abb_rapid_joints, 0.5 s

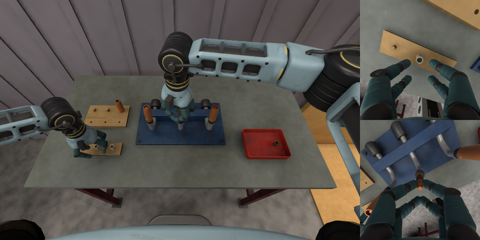R joints 88 15 -93 92 -92 87 16, 440 9 182, 0 0 -100, -48 -88 0, 5, tips 18 -10 129, 19 11 130, -19 5 128, -19 -4 128. L joints 76 74 -106 117 -108 66 -20, 378 312 50, 0 0 -100, 39 -92 0, 34, tips 19 25 131, 19 -25 131, -19 -25 131, -19 25 131. Torso joints 795. Base. Head 0 57. Camera 125 3 632, 55 0 -84, 0 -100 0
T_ROB_R: MoveAbsJ [87.8,15.3,-92.6,92.2,-92.3,87.0,15.6], vmax, fine, tool0;
T_ROB_R: g_MoveTo 4.7;
T_ROB_R: Set_thumb [18.0,-10.2,129.2];
T_ROB_R: Set_index [18.6,10.6,130.0];
T_ROB_R: Set_middle [-18.6,5.4,128.2];
T_ROB_R: Set_ring [-18.6,-3.8,128.0];
T_ROB_L: MoveAbsJ [76.4,74.0,-105.8,116.6,-107.6,66.3,-20.3], vmax, fine, tool0;
T_ROB_L: g_MoveTo 34.1;
T_ROB_L: Set_thumb [18.9,25.0,131.3];
T_ROB_L: Set_index [18.6,-25.3,130.9];
T_ROB_L: Set_middle [-18.6,-25.1,131.5];
T_ROB_L: Set_ring [-18.6,25.1,131.4];
Set_torso [795.1];
Set_base [0.0,0.0,0.0];
Set_head [0.2,56.7];

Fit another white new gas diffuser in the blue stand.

T_ROB_R: MoveAbsJ [88.4,19.6,-92.9,94.9,-91.8,86.7,-61.7], vmax, fine, tool0;
T_ROB_R: g_MoveTo 0.0;
T_ROB_R: Set_thumb [18.1,15.9,112.8];
T_ROB_R: Set_index [18.6,-29.2,97.1];
T_ROB_R: Set_middle [-18.6,-29.0,99.7];
T_ROB_R: Set_ring [-18.6,30.1,98.0];
T_ROB_L: g_MoveTo 33.6;
T_ROB_L: Set_index [18.6,-25.0,130.8];
T_ROB_L: Set_middle [-18.6,-25.0,131.5];
T_ROB_L: Set_ring [-18.6,25.0,131.5];
